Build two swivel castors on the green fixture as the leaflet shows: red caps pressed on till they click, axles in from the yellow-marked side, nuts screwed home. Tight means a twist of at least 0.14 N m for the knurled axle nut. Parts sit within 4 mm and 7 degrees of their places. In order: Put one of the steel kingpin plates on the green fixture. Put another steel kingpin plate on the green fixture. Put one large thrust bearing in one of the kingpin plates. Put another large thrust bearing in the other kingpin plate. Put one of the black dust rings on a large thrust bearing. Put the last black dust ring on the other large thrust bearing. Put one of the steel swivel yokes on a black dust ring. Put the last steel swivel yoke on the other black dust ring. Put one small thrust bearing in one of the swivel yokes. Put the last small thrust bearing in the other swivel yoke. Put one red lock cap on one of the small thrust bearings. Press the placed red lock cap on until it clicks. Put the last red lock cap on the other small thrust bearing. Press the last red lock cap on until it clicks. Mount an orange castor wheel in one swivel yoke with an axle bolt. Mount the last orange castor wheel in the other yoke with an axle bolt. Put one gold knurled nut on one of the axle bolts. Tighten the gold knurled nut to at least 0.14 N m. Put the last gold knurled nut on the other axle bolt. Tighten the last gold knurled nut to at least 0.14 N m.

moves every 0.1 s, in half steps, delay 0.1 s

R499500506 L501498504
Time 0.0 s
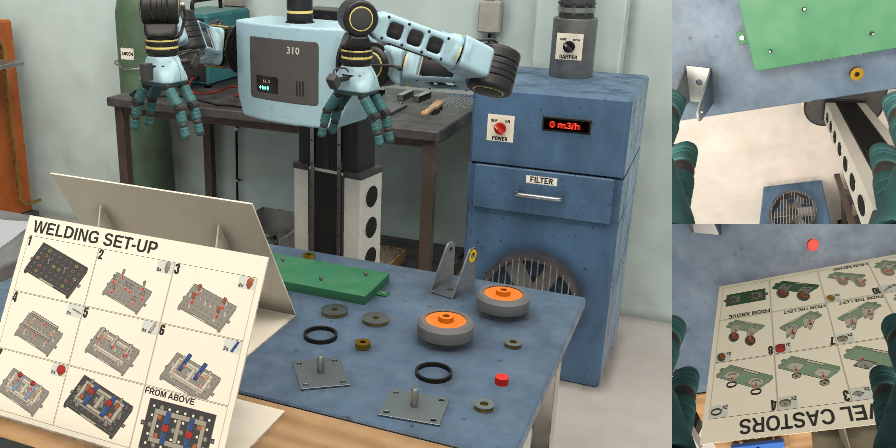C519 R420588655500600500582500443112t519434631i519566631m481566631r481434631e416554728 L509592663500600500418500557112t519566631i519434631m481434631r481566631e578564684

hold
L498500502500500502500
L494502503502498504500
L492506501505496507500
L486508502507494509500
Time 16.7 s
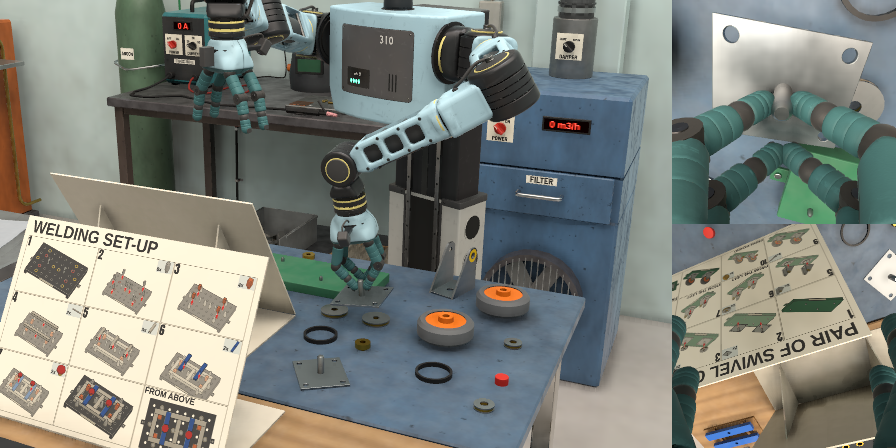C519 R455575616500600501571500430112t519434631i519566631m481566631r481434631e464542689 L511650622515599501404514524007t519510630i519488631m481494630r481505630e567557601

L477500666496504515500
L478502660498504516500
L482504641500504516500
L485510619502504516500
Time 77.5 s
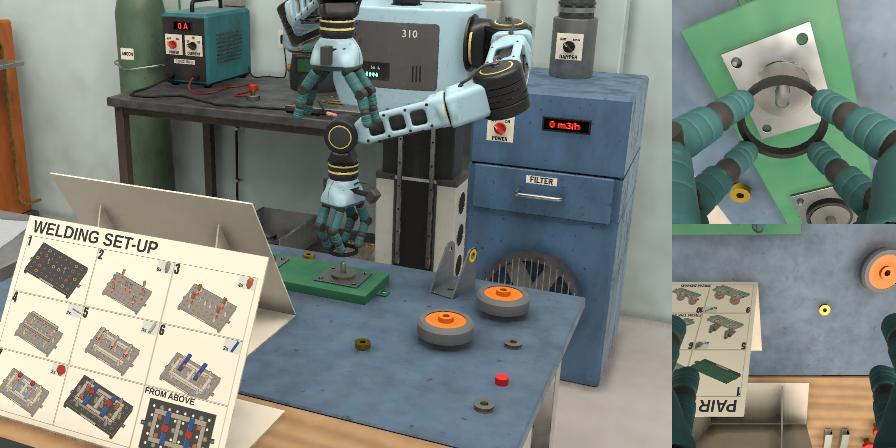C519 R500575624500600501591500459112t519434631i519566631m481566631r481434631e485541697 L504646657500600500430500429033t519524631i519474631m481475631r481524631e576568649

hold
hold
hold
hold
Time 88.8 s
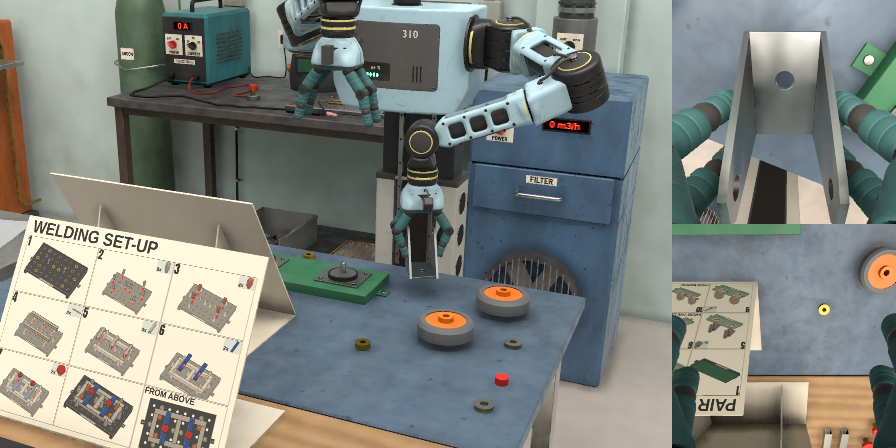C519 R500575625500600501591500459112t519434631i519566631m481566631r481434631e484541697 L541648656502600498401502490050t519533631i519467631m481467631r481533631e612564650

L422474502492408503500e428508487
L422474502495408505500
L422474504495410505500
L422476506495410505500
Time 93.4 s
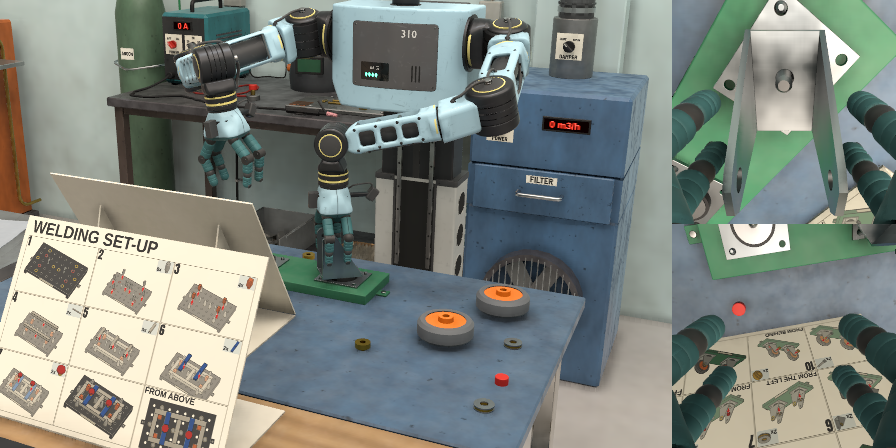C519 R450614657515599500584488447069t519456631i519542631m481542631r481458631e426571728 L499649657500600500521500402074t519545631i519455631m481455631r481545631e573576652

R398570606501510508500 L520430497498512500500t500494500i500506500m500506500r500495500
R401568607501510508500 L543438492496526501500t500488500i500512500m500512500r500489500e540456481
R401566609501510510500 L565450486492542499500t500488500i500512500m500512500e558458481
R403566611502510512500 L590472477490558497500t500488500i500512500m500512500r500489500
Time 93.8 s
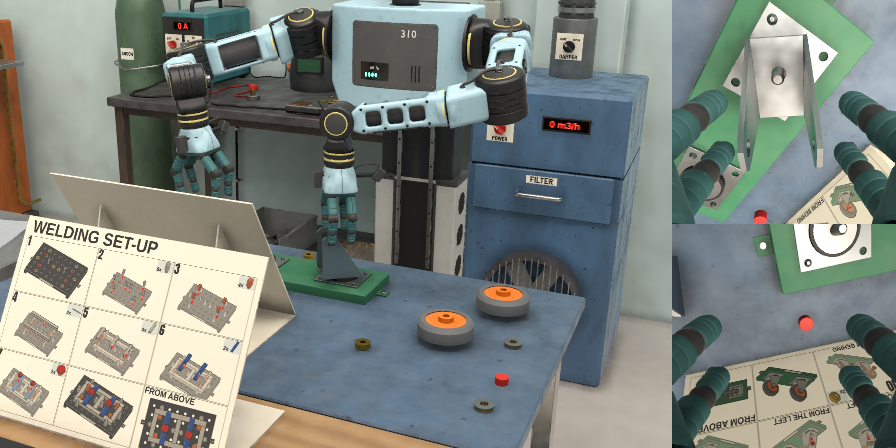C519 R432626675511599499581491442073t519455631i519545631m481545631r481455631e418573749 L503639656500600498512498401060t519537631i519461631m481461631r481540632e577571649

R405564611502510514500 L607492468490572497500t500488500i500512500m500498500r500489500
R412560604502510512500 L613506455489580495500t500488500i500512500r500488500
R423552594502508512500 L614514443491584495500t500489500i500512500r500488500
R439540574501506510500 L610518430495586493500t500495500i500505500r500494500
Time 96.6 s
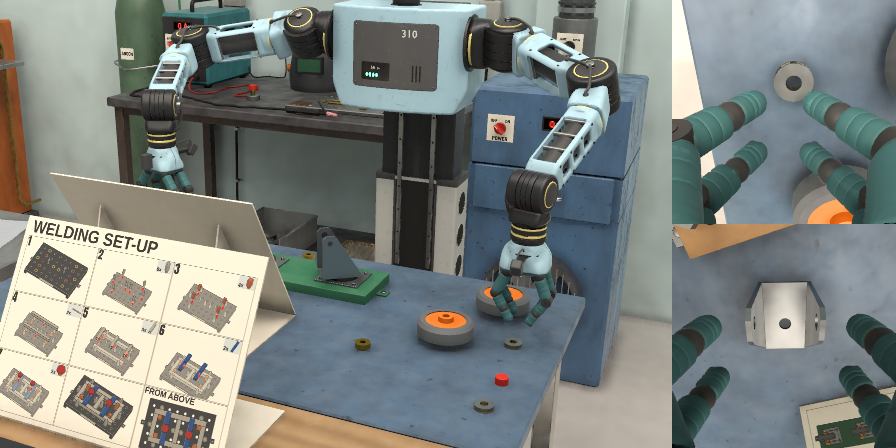C519 R408642701500600500576500435073t519455631i519545631m481545631r481455631e416567775 L581656596500600500409500541021t519519631i519482631m481481631r481518631e620568654

hold
hold
hold
R500508500
R498520496
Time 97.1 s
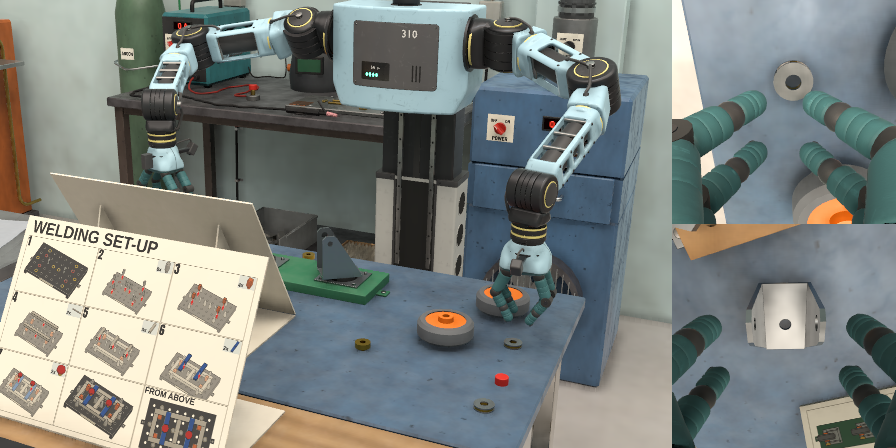C519 R408642701500600500576500435073t519455631i519545631m481545631r481455631e416567775 L581656596500600500409500541021t519519631i519482631m481481631r481518631e620568654

R497536494
R495546493500498502500
R497552494
R498552498
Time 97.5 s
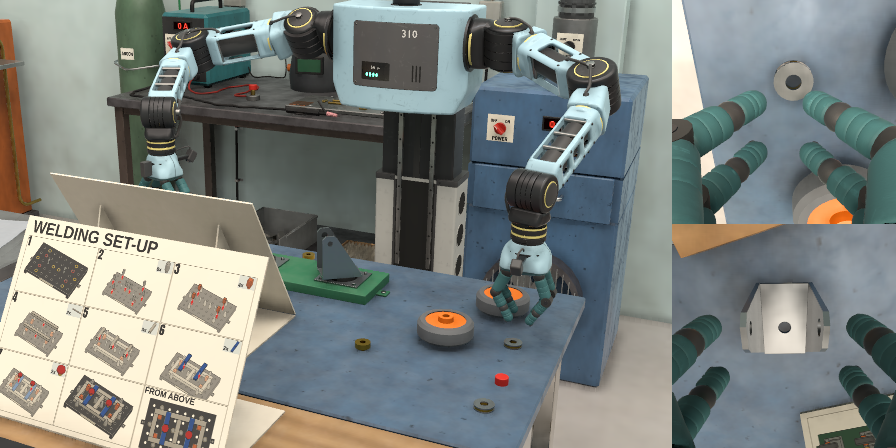C519 R408647700500600500576500435073t519455631i519545631m481545631r481455631e416569773 L581656596500600500409500541021t519519631i519482631m481481631r481518631e620568654

R500550500500500500500
R500548502t500505500i500493500m500493500r500507500
R502540502t500512500i500487500m500487500r500513500
R502530502
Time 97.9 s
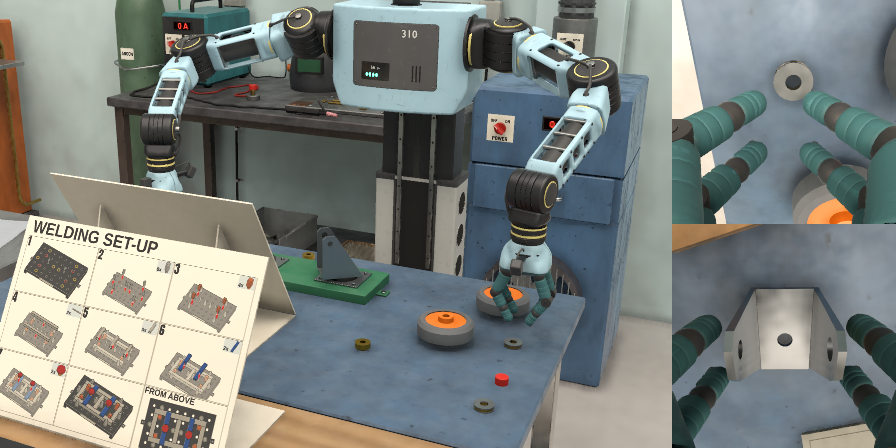C519 R407656700500600500577500436072t519456631i519544631m481544631r481456631e417573771 L581656596500600500409500541021t519519631i519482631m481481631r481518631e620568654

Rt500512500i500488500m500488500r500512500
Rt500512500i500496500r500512500
R500502502t500505499i500493499m500493499r500507499
Rt500509498i500484497m500484497r500515497
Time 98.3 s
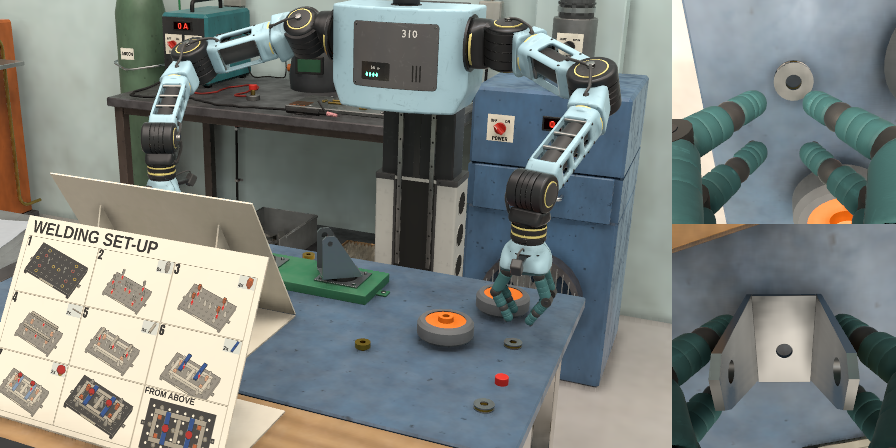C519 R407659700500600500577500436052t519467632i519535631m481534631r481466631e417574770 L581656596500600500409500541021t519519631i519482631m481481631r481518631e620568654

Rt500513496i500475494m500475494r500522494
hold
R500502502m500477495
Ri500477495
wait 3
R500498502
R502492502
R508480499500494500500
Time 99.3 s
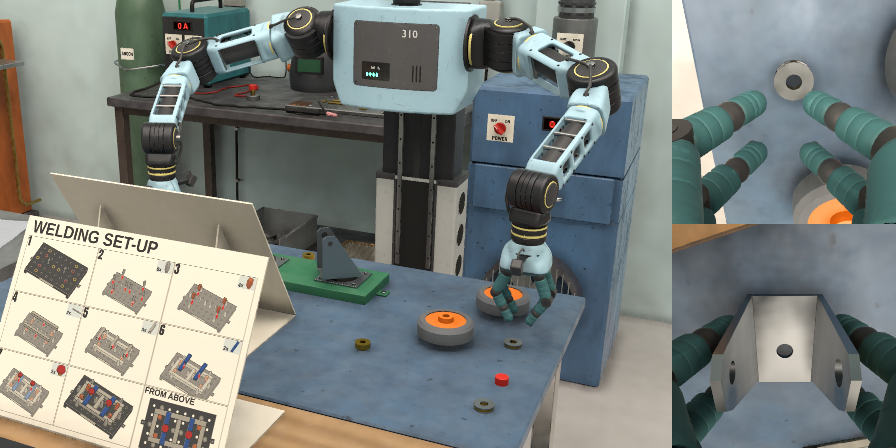C519 R407659700500600500576500436050t519468631i519534631m481534631r481467631e417574770 L581656596500600500409500541021t519519631i519482631m481481631r481518631e620568654

R521466493500488500500
R544452484500474500500 L502498502
R569444475502460498500
R598442461502442498500
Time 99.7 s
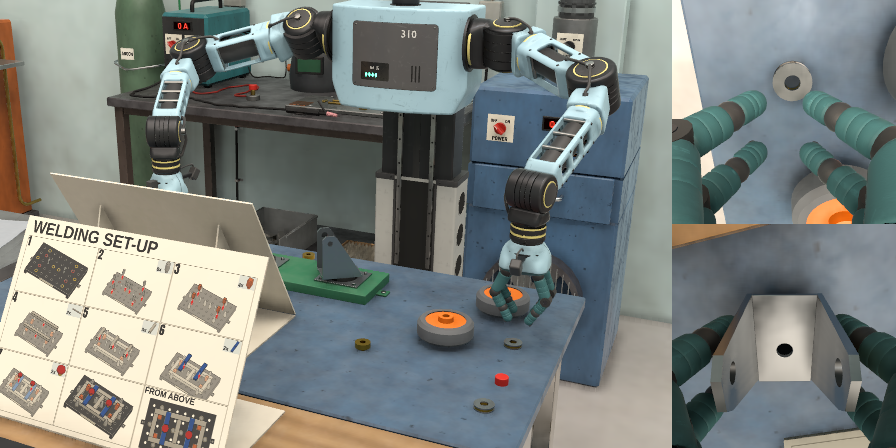C519 R412654698500600500582500443050t519468631i519534631m481534631r481467631e417573770 L581655596500600500409500541021t519519631i519482631m481481631r481518631e620568654

R621446452500430498500e500508456
R637450448500422498500e503516443
R643454452498418500500e506518435
R644458456498418500500
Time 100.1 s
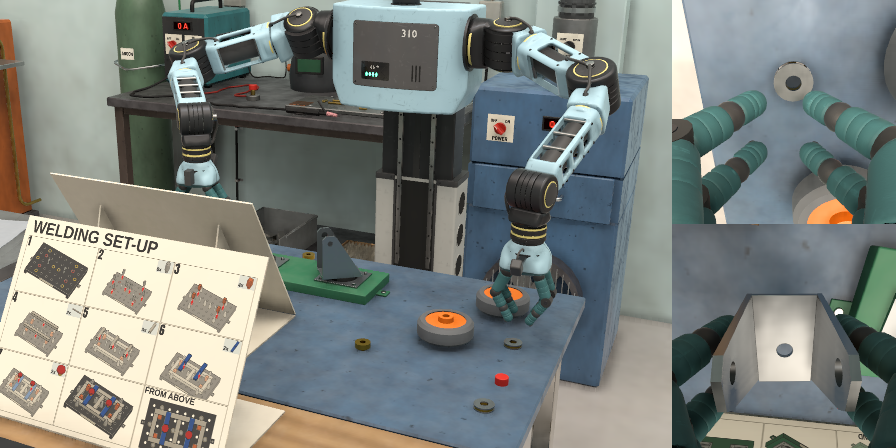C519 R428647692501600501596500473050t519468631i519534631m481534631r481467631e417574765 L581655596500600500409500541021t519519631i519482631m481481631r481518631e620568654

R638466460498420500500
R619478469498430500500
R596492478498444500500
R563502488500462500500
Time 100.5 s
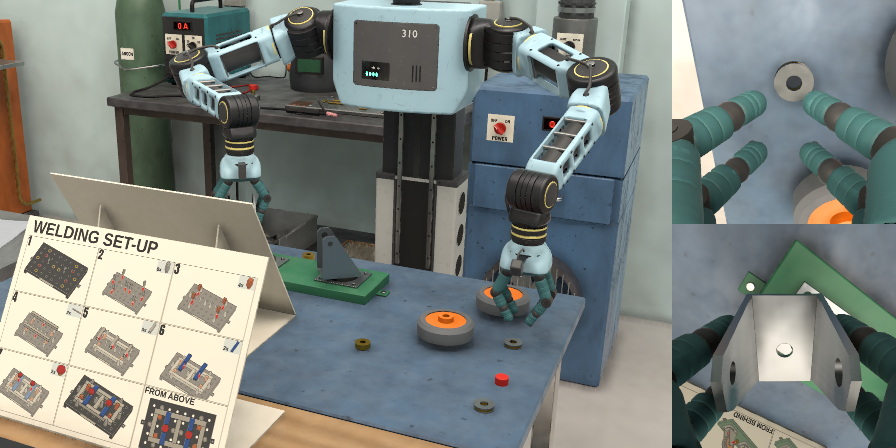C519 R453641684499600500597500523050t519468631i519534631m481534631r481467631e419578753 L581656596500600500409500541021t519519631i519482631m481481631r481518631e620568654

R538508495500478498500
R516508500
hold
hold
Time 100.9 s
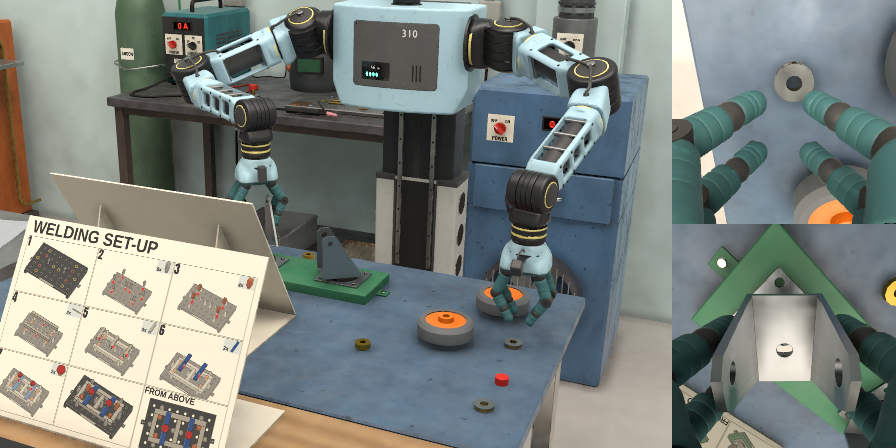C519 R459642682500600500593500535050t519468631i519534631m481534631r481467631e421581748 L581656596500600500409500541021t519519631i519482631m481481631r481518631e620568654

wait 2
R500500502498500500500
R500506502
R500512502
R500516502498502500500
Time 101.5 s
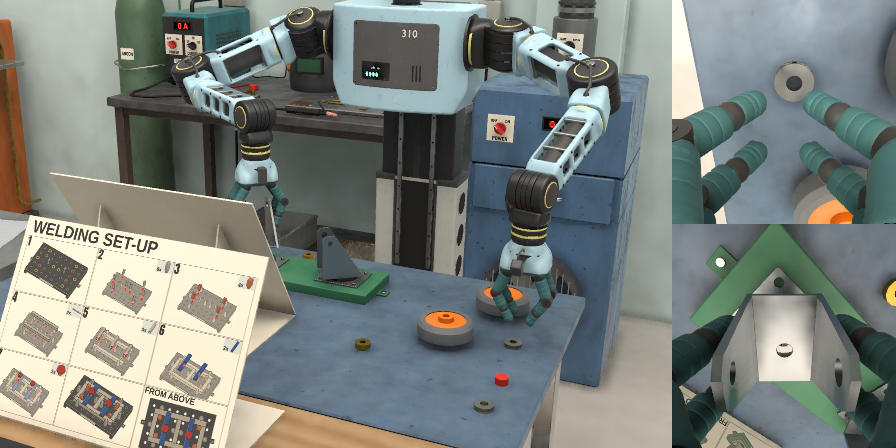C519 R459643682500600500593500536050t519468631i519534631m481534631r481467631e421581749 L581656596500600500409500541021t519519631i519482631m481481631r481518631e620568654

R498518502
R498522502
R500524502
R500526502
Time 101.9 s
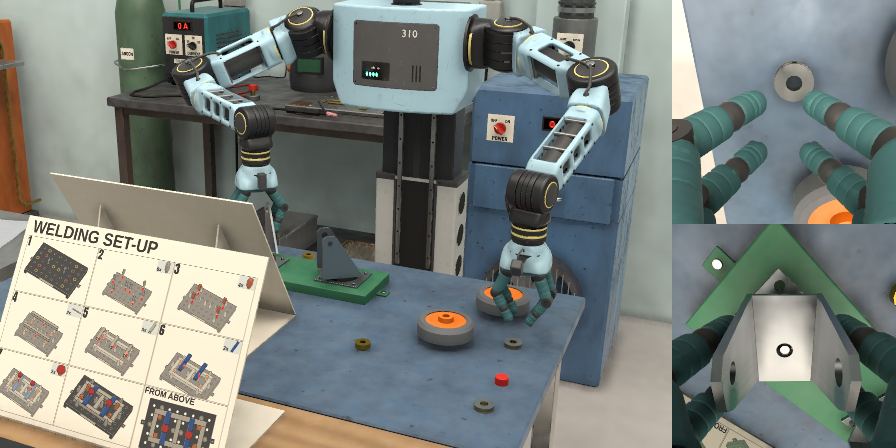C519 R459647682500600499594500535050t519468631i519534631m481534631r481467631e421582749 L581656596500600500409500541021t519519631i519482631m481481631r481518631e620568654

R500520502
R500512502
R502504502
hold
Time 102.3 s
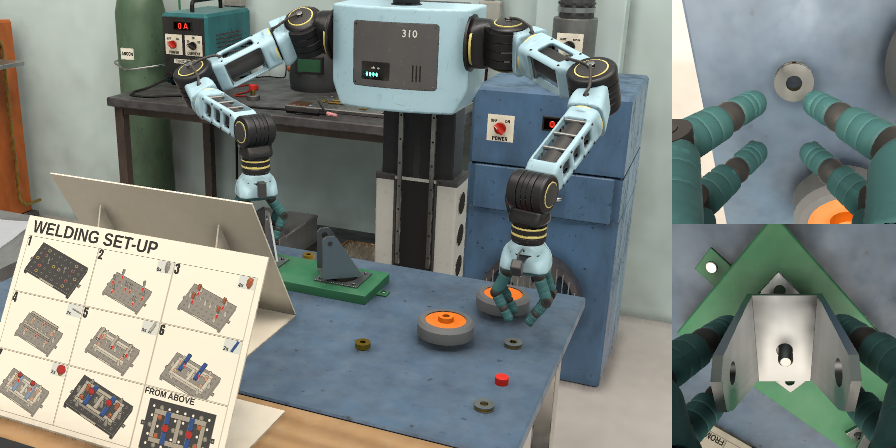C519 R459651682500600499594500535050t519468631i519534631m481534631r481467631e422584749 L581656596500600500409500541021t519519631i519482631m481481631r481518631e620568654

hold
R500502502t500507499i500488498m500488498r500511498 L498498502500490500500
Rt500501500i500501500m500501500r500501500 L496498502500480500500
Rt500498500i500502500m500502500r500498500 L494496501500462500500
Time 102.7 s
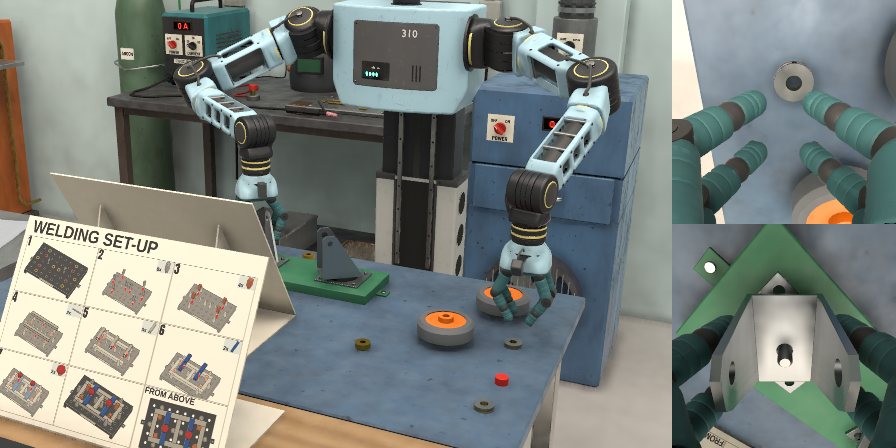C519 R459651682500600499594500535051t519467631i519534631m481534631r481467631e422584749 L581656596500600500408500539021t519519631i519482631m481481631r481518631e620568654

Rt500496500i500504500m500504500r500496500 L492496501500446500500
Rt500489500i500510500m500510500r500489500 L490496501500432500500
Rt500488500i500511500m500511500r500488500 L488496502500422500500
Rt500492500i500507500m500508500r500492500 L488494500498416500500
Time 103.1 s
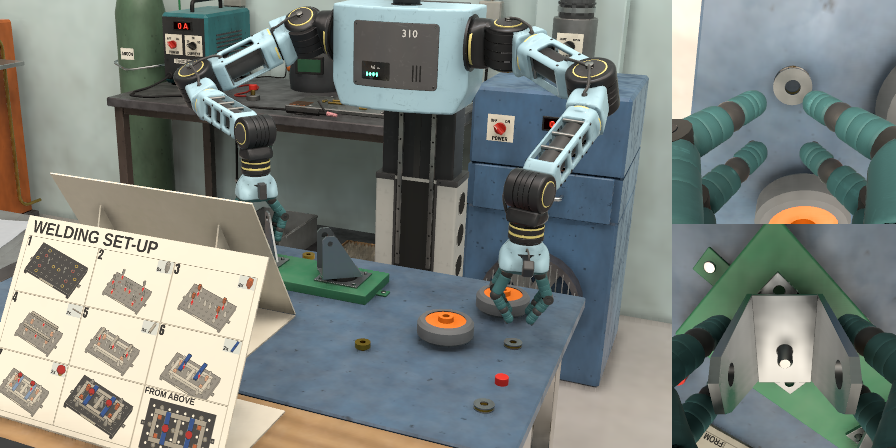C519 R459652682500600499594500535064t519460631i519540631m481540631r481461631e422584749 L580655596500600500400500509021t519519631i519482631m481481631r481518631e619568654

Rm500503500 L486494500498414498500
R500498502 L486494500500412498500
L486494502500412500500e487496494
R500496502 L488496500500412500500e487494496
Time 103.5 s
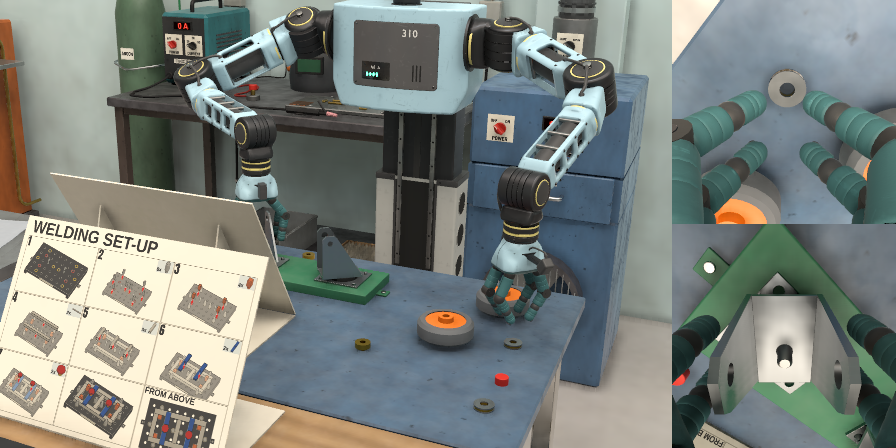C519 R459651682500600499594500535074t519455631i519545631m481545631r481455631e422584749 L577655595500600500408500460021t519519631i519482631m481481631r481518631e618568653

R500492502 L488496500498414500500
R501478504 L488496502500420500500
R501464504 L490494501500428500500
R501444504500496498500 L492494501500442500500
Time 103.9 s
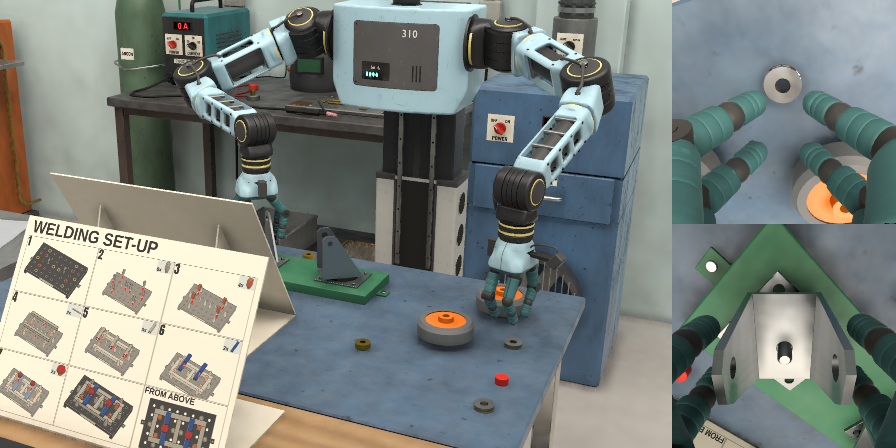C519 R459650682500600499594500535074t519455631i519545631m481545631r481455631e422584749 L575654595500600500438500422021t519519631i519482631m481481631r481518631e616567652

R497430504500492498500t500507500i500493500m500494500r500506500 L494496501500458500500
R489422507500480498500t500513500i500487500m500488500r500512500 L496498502500476500500
R481426512500468498500t500513500m500488500r500512500 L498498502
R468442518500450498500t500512500i500488500m500488500r500512500
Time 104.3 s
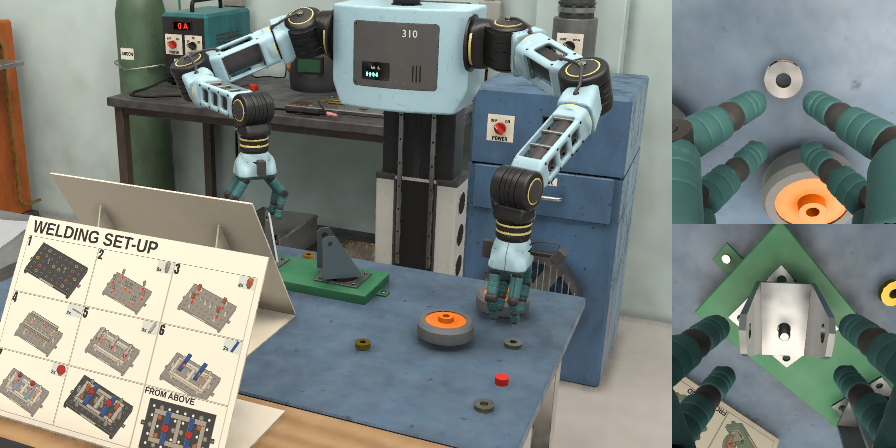C519 R458638683501600498591500541059t519463631i519538631m481539631r481461631e420580750 L574654595500600500458500409021t519519631i519482631m481481631r481518631e615567652

R457460526500434498500t500511500i500488500m500488500r500512500
R445480529500424498500t500502500i500497500m500497500r500503500
R438496532500420500500t500506499i500490498m500490498r500510498
R434508533501418504500t500501500i500498500m500498500r500502500
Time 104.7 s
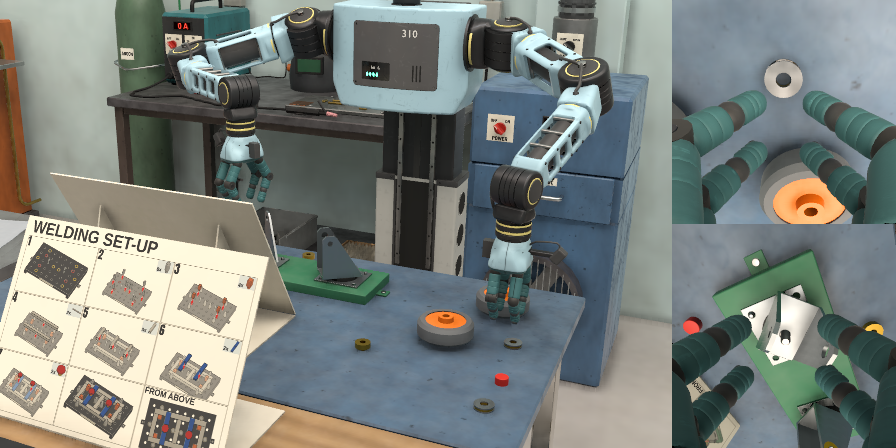C519 R451632687503600499570499572039t519473631i519528631m481529631r481472631e417574756 L574654595500600500458500409021t519519631i519482631m481481631r481518631e615567652

R432514535501416506500t500507499i500490498m500490498r500510498
R436516532501422506500t500502501i500499501m500498501r500502501
R441516532501430504500t500504500i500493499m500493499r500507499
R455514526500444502500t500499501i500502501m500501501r500498501
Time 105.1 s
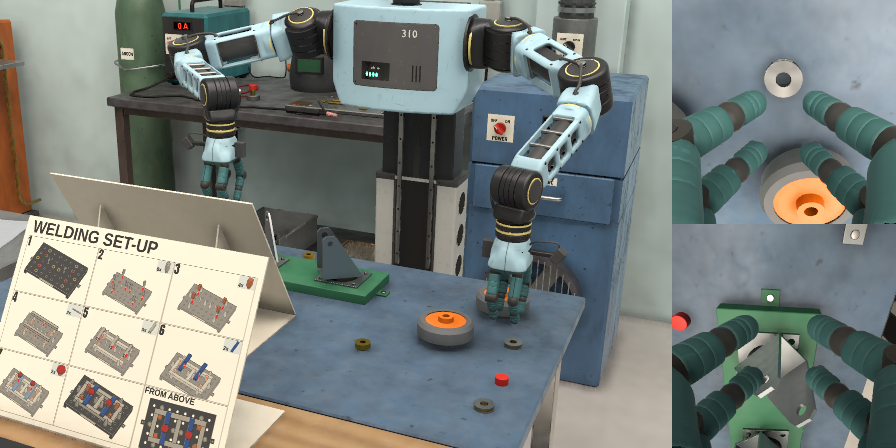C519 R441634691501600500535500594028t519477630i519521630m481522630r481478630e416571764 L574654595500600500458500409021t519519631i519482631m481481631r481518631e615567652

R468512520500458502500
R481506510m500503501
hold
hold
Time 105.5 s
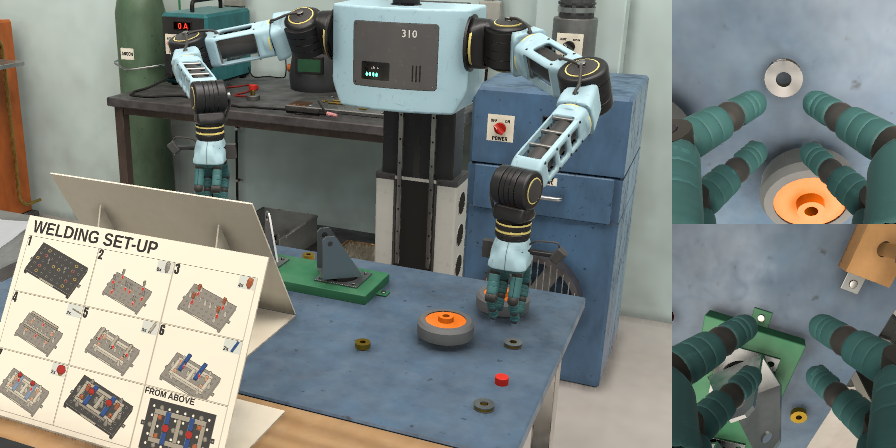C519 R435636695500600500508500600030t519477631i519523631m481523631r481477631e416569768 L574654595500600500458500409021t519519631i519482631m481481631r481518631e615567652

hold
hold
L501508504
L499520504
L497538504
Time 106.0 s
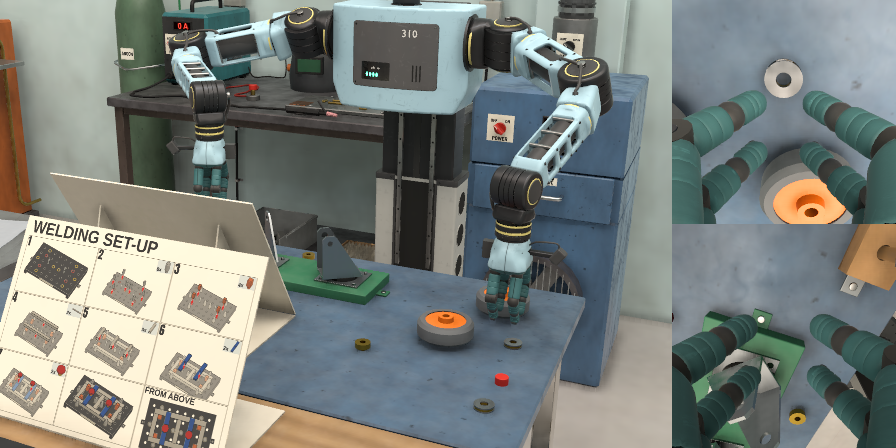C519 R434636695500600500508500600030t519477631i519523631m481523631r481477631e416569768 L574654595500600500458500409021t519519631i519482631m481481631r481518631e615568652

L497548504498500500500
L499550504
L499542504
L501532504
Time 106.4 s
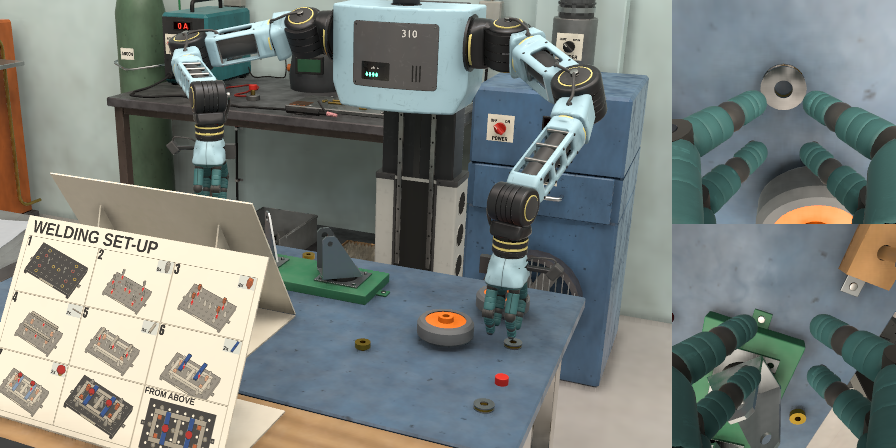C519 R434636694500600500508500600030t519477631i519523631m481523631r481477631e416569768 L574662595500600500458500409021t519519631i519482631m481481631r481518631e613571652

L500520502t500495500i500504500m500505500r500496500
L500512502
L500506502t500495500m500506500
Lt500495500i500504500m500506500r500496500
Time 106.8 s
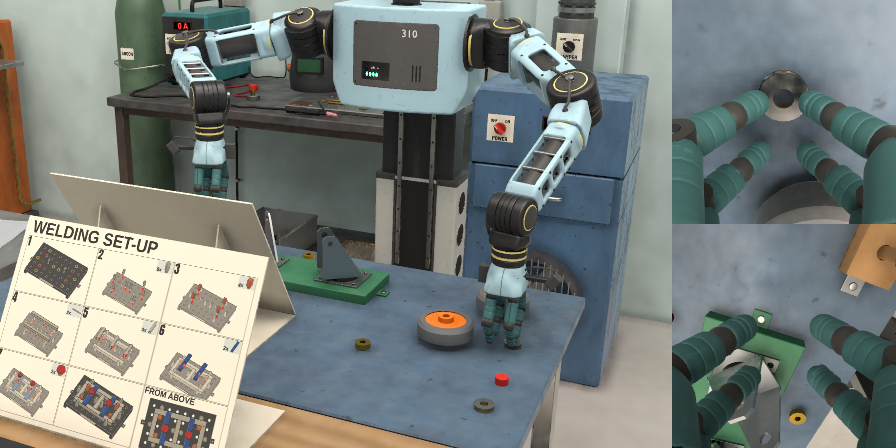C519 R434636695500600500508500600030t519477631i519523631m481523631r481477631e416569768 L573666595500600499458499409016t519516631i519483631m481485631r481516631e611573652

R502500502500498500500 Lt500495500i500505500m500506500r500496500
Lt500495500m500506500r500496500
Lt500500499i500499500m500506500r500496500
Lm500506500r500496501
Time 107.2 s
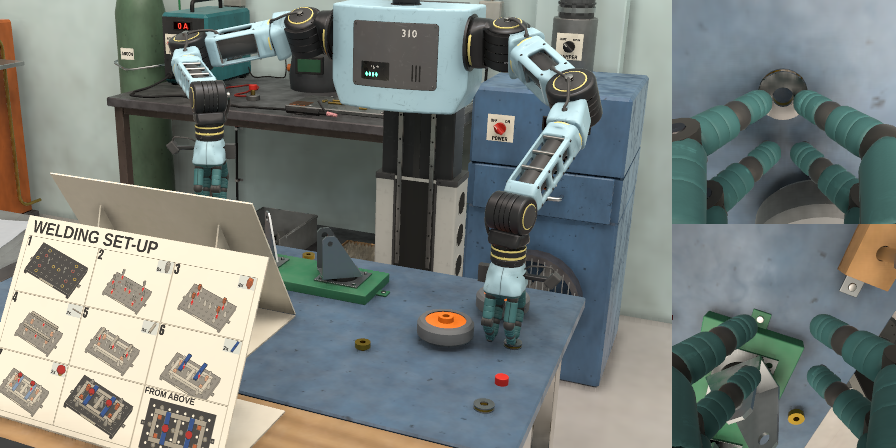C519 R434636695500600500507500600030t519477631i519523631m481523631r481477631e416569768 L573665595500600499458499409012t519513632i519485631m481490631r481512631e611573652

Lr500496501
Lr500496500
Li500500501m500502499r500498499
Lt500497499i500505498m500507496r500494496
Lt500495498i500508497m500510494r500491495
Lm500510495
Li500508498m500509496
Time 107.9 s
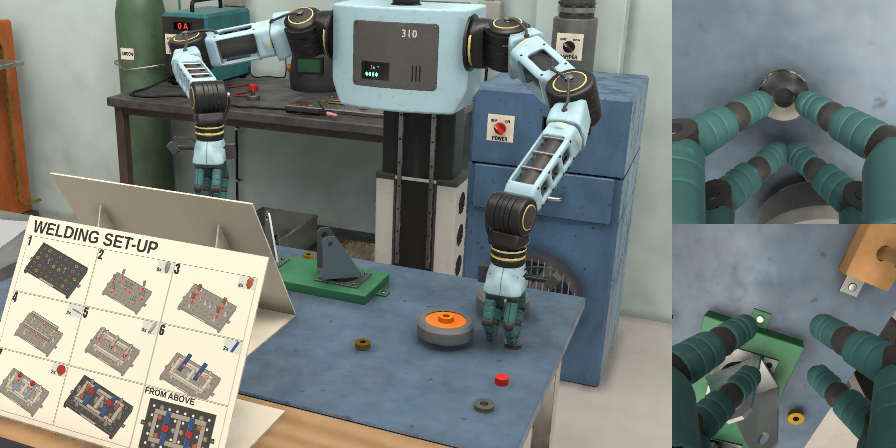C519 R434636695500600500507500600030t519477631i519523631m481523631r481477631e416569768 L573666596500600499458499409012t519514630i519485630m481496631r481508630e611573652

L502502502
L502496502
L499484504502500502500
L491464511502504504500
R500498502 L479440523504510503500
L463418539509520505500
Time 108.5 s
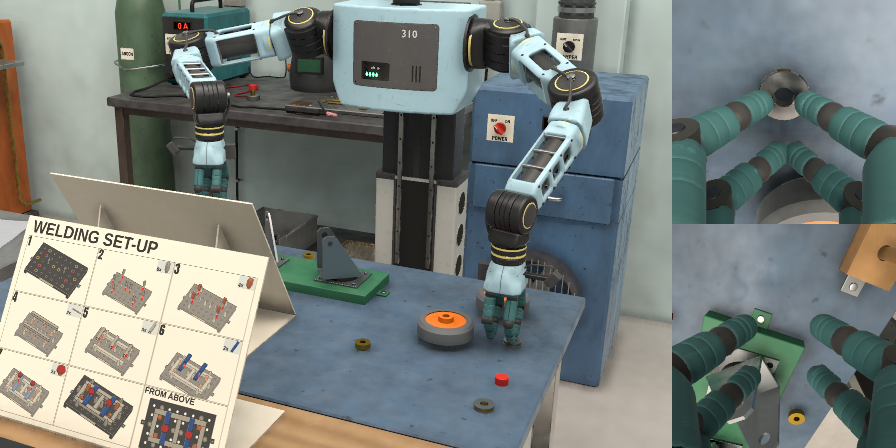C519 R434636694500600500507500600030t519477631i519523631m481523631r481477631e416569768 L573664596500600500458500409012t519514630i519486631m481496631r481508630e612572652

L443406558513528506500
L425406574515538506500
L406418588515544504500e489468491
L393434598512548502500e470472486
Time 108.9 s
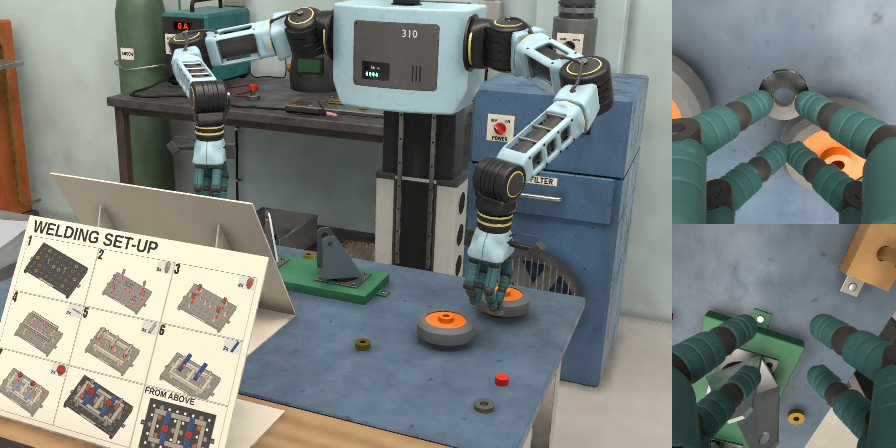C519 R434636695500600500507500600030t519477631i519523631m481523631r481477631e416569768 L564650604497600505445503416012t519514630i519486631m481496631r481508630e616566652

L386450605510548501500
L381462612506548497500
L380470616501550496500
L380472618498550496500
